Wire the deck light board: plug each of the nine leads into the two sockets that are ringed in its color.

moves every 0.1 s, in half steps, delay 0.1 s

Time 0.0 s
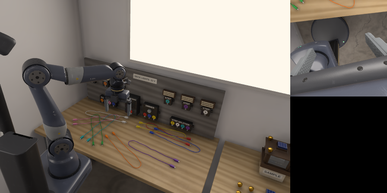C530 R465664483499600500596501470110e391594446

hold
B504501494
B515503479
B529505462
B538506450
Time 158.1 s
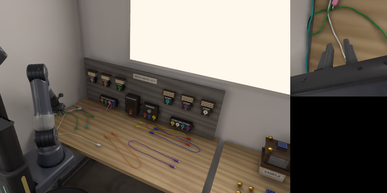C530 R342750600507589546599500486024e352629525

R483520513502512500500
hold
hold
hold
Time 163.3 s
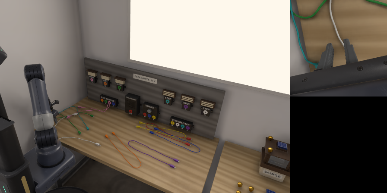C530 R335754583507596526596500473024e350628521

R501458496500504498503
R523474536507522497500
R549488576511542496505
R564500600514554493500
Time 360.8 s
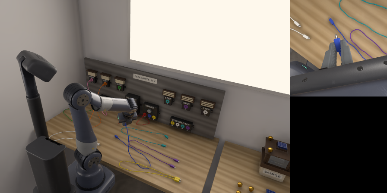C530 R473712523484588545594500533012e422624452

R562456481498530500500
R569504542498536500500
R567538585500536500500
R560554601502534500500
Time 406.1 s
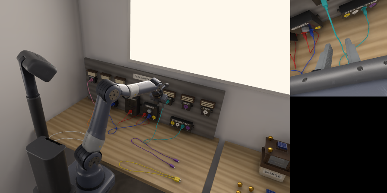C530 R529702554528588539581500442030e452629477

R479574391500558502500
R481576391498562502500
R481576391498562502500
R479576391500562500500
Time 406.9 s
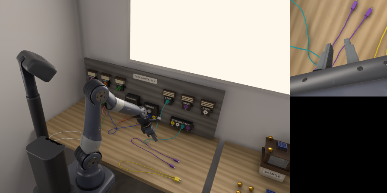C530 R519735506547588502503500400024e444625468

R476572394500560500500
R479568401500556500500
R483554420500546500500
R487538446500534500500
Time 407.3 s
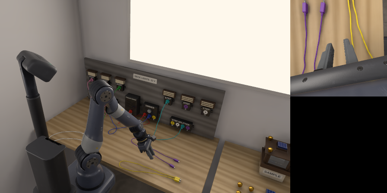C530 R515750485544588483464500407024e451627471

R492520472500518500500
hold
hold
hold
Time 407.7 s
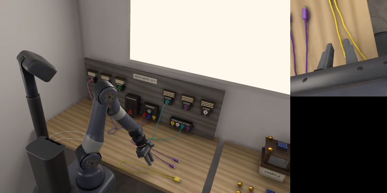C530 R514752481542588480457500410024e453628471

hold
hold
R502500500
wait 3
R508514493
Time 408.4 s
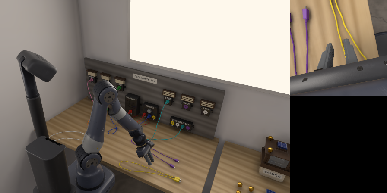C530 R514752482542588480457500410024e453628471

R515530489500500500497
R517538489
R514540491
R508536493
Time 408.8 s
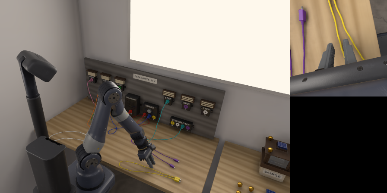C530 R517759480542588480457500410021e462631475

R503526497
R498514500
R498504500
hold
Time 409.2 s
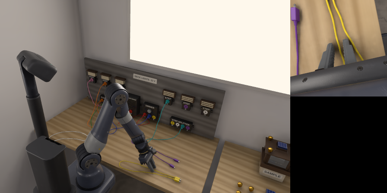C530 R517763479543588480457500410021e466633476

R498502500500500502479
hold
hold
R502502502
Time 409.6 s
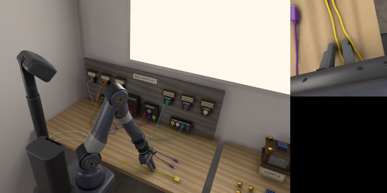C530 R517763479542588479457499410009e465633476

hold
hold
hold
hold
R507496514502510498500
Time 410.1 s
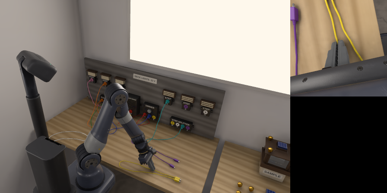C530 R517763479542588479456499410002e465633476

R512488529502520498500
R511486543500530500500
R504490554500534500500
R491496559500530500500
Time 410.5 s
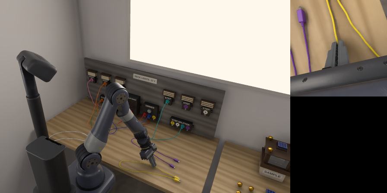C530 R519761488537588471439500421002e465635482

R475500558500522502500
R466504554500516500500
R463506545502510500500
R470508532502506500500
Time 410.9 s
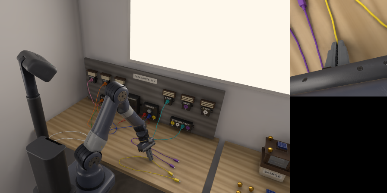C530 R513762500533588467429500429002e463637490

R479510522500504500522
R490506510
hold
hold
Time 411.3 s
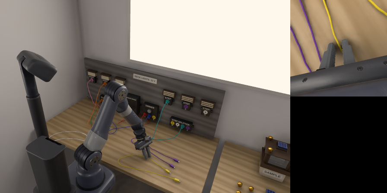C530 R510763502533588466428500431024e463638493

R498498500
R495486505
R490472510
R484458515
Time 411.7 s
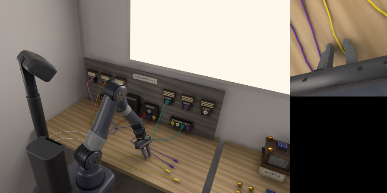C530 R509760504533588466428500431024e461636491

R482450518
R482454517
R487464513
R492480507
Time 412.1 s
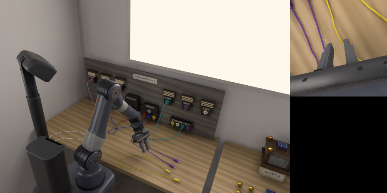C530 R505751507533588466428500431024e454632487

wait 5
R500500498
hold
hold
R524500475
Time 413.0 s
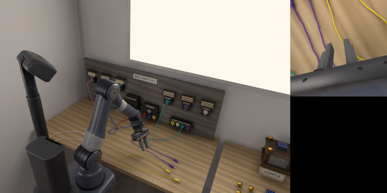C530 R505750507533588466428500431024e453632487

R552502450500498500505
R575504429
R588506417500498500506
R591506414
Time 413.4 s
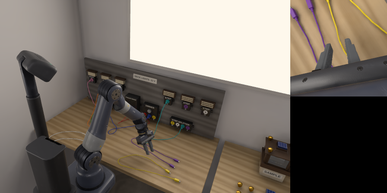C530 R517751496533588466429500430033e460633482

R588506419
R570504434
R549502454500498498500
R526500475
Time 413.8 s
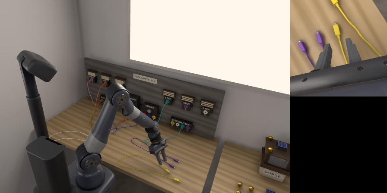C530 R534752481533589467429500430033e468635476

hold
R500498500498500500500
hold
R500500500
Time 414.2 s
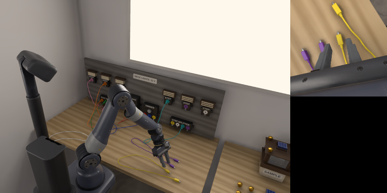C530 R536752479533588467429500429033e469635476

R500502498500500500497
R503514495
R508528490500500500496
R509540488
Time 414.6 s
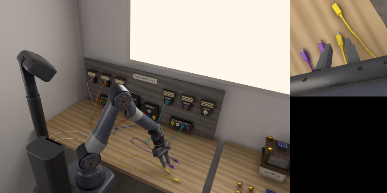C530 R537755478533588467429500429026e472636476

R508542490
R504536493
R501526496
hold
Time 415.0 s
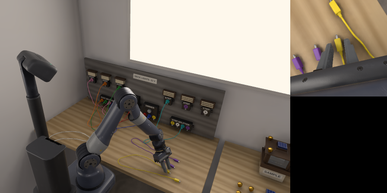C530 R538763476533588466429500429026e478640478

R500504500
hold
hold
R500504500502500500474
hold
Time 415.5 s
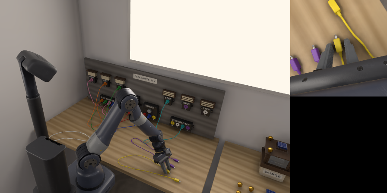C530 R538763476533588466429499429022e478640478

hold
hold
hold
hold
R503490503500498498500
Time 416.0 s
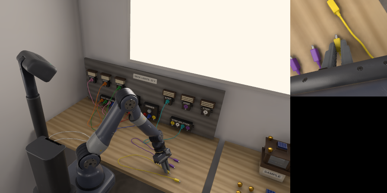C530 R538763476532588466429499429012e478640478

R503466505500496498500
R505446522500486500500
R513440550500468500500
R518448574500452500500
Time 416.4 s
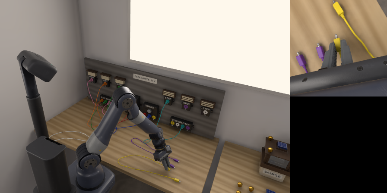C530 R539755480536588470435500424012e471636476

R521460589500442500500
R525472598500438500500
R527480600500436500500
R525486600500434498500
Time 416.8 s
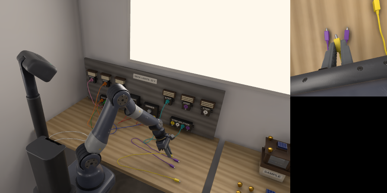C530 R544748499545588487474499404012e468635479

R522488603502432498500
R522490603500434500500
R521492601500434500500
R519492600500434500500
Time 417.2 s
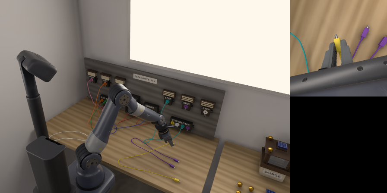C530 R550745522545588511524499403012e471638483

R519490598500434500500
R519488598500434500500
R517486600502434500500
R518486596502438500500
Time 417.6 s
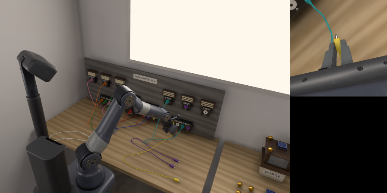C530 R554743544535589531567500426012e477644489

R519488588500448498500
R520494574500464498500
R519498553500482500500
R513500532500494500500
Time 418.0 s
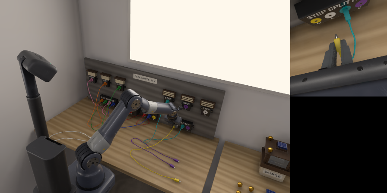C530 R559741562522588541588500452012e484653495

hold
hold
R498496498
hold
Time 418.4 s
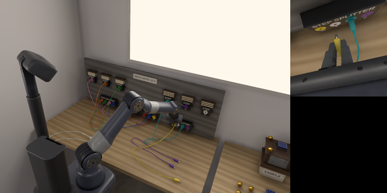C530 R560742565522588541588500453012e485654496

R491506504
R479522514
R471532522
R471532528
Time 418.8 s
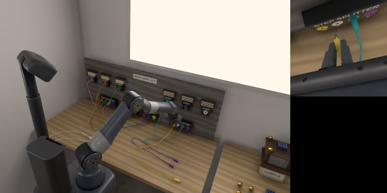C530 R557745567522588541588500453012e484655499

R479526530
R490518528502500500500
R499508522
R506500518
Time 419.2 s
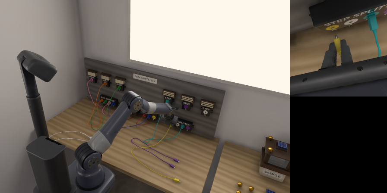C530 R554750574522588542588500453012e484658503

R508498518
R510498519
R510498519
R512498521
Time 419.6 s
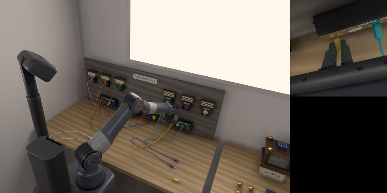C530 R555750578521589541588501453012e486662505

R510498521
R509498516503500497500
hold
hold
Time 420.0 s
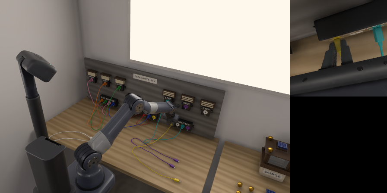C530 R556750579521589540588501453012e486663505

R503498505
R499498496
R497498493
hold
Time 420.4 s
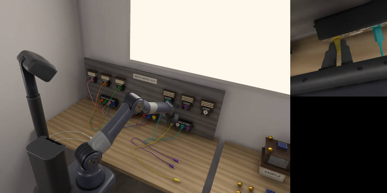C530 R556750579522588542588500453012e485661505

hold
R497496495500500500510
R497496495500500500509
hold
hold
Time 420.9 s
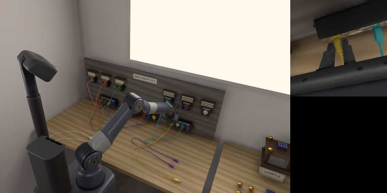C530 R556750578522588542588500453021e485661504

R499496496500500500507
R491474484
R481448465500500500507
R475430437500506500500
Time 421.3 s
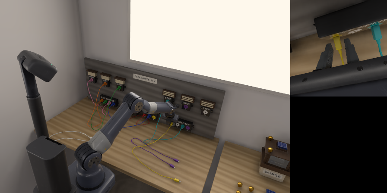C530 R555746576522588542588500453030e483656501

R474424414500514502500
R483418402500524502500
R491422400500534500500
R498440389500544500500
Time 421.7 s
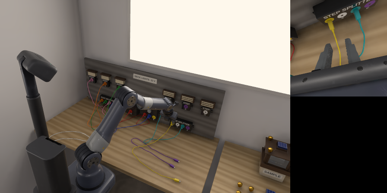C530 R550730557528588539581500442030e472640488

R499462375500550502500
R498482369500554502500
R499494367500554500503
R499498367498554500500
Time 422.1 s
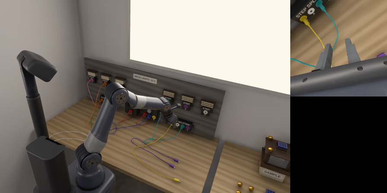C530 R550723530539588526554501416031e462631475

R497500364498554500500
R496500362500554500500
R495502364500554502500
R495510364500556502500
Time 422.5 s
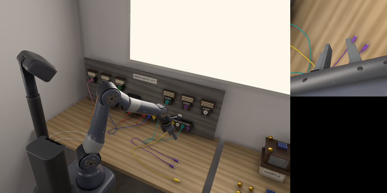C530 R549723501546588509517501401033e455628467

R496526370500554500500
R497552385498546500500
R497578401498540500500
R497596420498532500500
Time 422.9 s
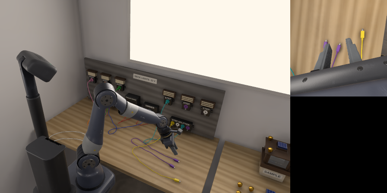C530 R547731475546588491480501402033e458628463

R498600436500526500500
R497580456500518500500
R496558471500512500500
R497528485500506500500
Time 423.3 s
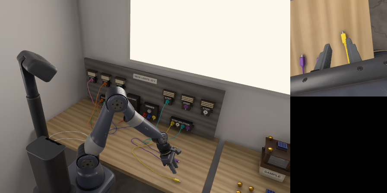C530 R547750463544588483463501407033e470633463

hold
R500500500
R500500500
R500502500500500500496
